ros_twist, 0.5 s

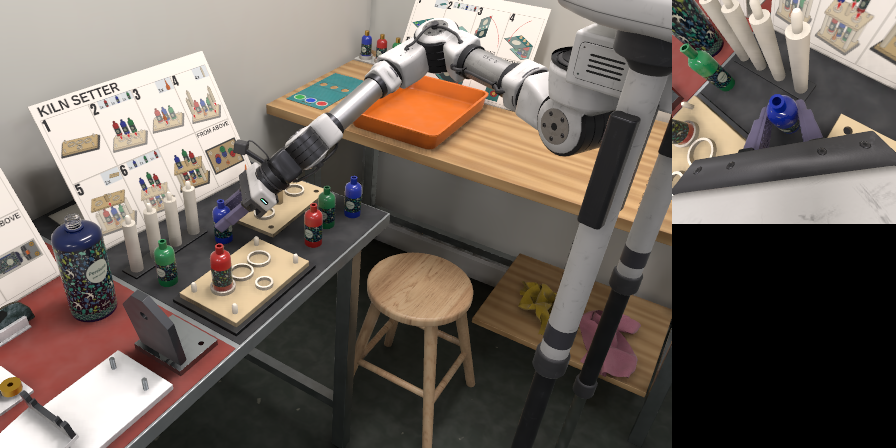R 739 393 853, 43 63 -65, 82 -57 0, 34. Camera -136 999 1564, 56 -60 -57, -72 -69 3

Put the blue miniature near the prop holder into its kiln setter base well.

twist: {linear: {x: -0.054, y: 0.026, z: 0.095}, angular: {x: 0.00, y: 0.00, z: 0.18}}
gripper: {position: 0.000}
